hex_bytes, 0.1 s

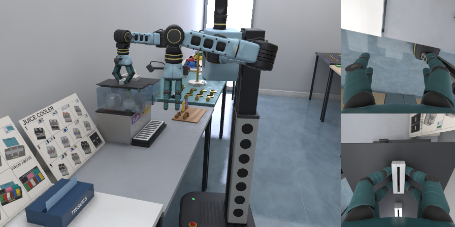R -234 353 1520, 0 100 0, -96 0 28, 18, tips 19 -16 130, 19 18 130, -19 18 130, -19 -16 130. L 13 300 998, 0 100 0, 8 0 100, 112, tips 19 66 131, 19 -66 131, -19 -66 131, -19 66 131. Base. Camera 677, 1 33 94, 100 -2 0

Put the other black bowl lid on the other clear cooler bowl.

8017FA80F800800800F8F800800800800800800800800800800800800800800800800800800000800800800800800800800800800800800800800800800
